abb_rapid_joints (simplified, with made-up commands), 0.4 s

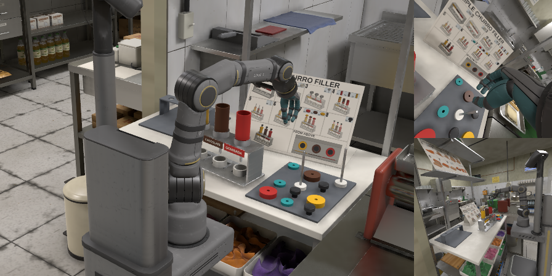R joints -41 -5 -52 100 2 47 -10, 486 -75 235, -1 1 -100, 100 -7 -1, 16, tips 13 25 104, 20 54 105, 5 54 105. Torso joints 502. Base. Camera -981 -808 890, 74 53 -41, 59 -81 3
MoveAbsJ [-40.7,-5.2,-52.0,99.8,2.0,47.4,-9.5], v10, fine, tool0;
g_MoveTo 15.8;
Set_thumb [12.8,25.3,104.4];
Set_index [19.9,53.7,105.4];
Set_middle [5.4,53.6,105.0];
Set_torso [502.4];
Set_base [0.0,0.0,0.0];

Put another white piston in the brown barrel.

MoveAbsJ [-33.7,4.8,-59.1,104.5,22.5,39.1,-29.6], v200, fine, tool0;
g_MoveTo 15.5;
Set_thumb [13.0,25.4,104.4];
Set_index [19.9,53.2,105.4];
Set_middle [5.4,53.5,105.1];
Set_base [0.0,-0.2,0.0];
